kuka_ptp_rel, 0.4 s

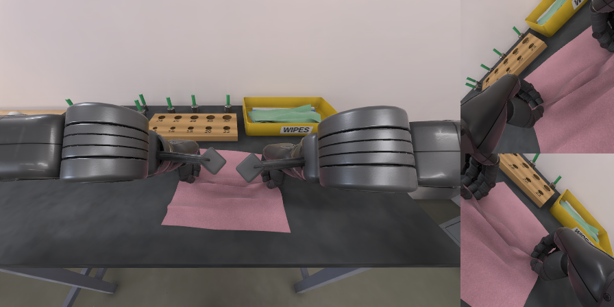R joints 130 42 -87 130 -107 86 -100, 488 -92 13, 3 1 -100, 99 16 3, 1, tips 16 43 122, 21 58 124, 4 60 124, -13 58 122, -28 59 109. L joints 133 41 -91 128 72 -83 80, 503 92 13, 5 0 -100, -99 15 -5, 1, tips 16 -43 121, 21 -58 124, 4 -59 124, -12 -57 122, -28 -59 109. Torso joints 73. Base. Head 0 22. Camera 273 0 306, 73 0 -68, 0 -100 0

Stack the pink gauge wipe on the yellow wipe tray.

R: PTP_REL {A1 0.29, A2 -0.02, A3 0.29, A4 -0.21, A5 0.48, A6 0.17, A7 -0.24}
R: GRIP(0.1)
R: SET_thumb({thumb_x 0.0, thumb_y 1.2, thumb_z -0.6})
R: SET_index({index_x 0.0, index_y -1.1, index_z 0.0})
R: SET_middle({middle_x 0.0, middle_y -1.2, middle_z 0.0})
R: SET_ring({ring_x 0.0, ring_y -1.0, ring_z 0.0})
L: PTP_REL {A1 0.25, A2 0.00, A3 0.27, A4 -0.13, A5 0.43, A6 -0.17, A7 -0.20}
L: GRIP(0.0)
L: SET_index({index_x 0.1, index_y 1.2, index_z 0.5})
L: SET_ring({ring_x 0.0, ring_y 0.9, ring_z 0.0})
L: SET_little({little_x 0.6, little_y 2.2, little_z 0.0})
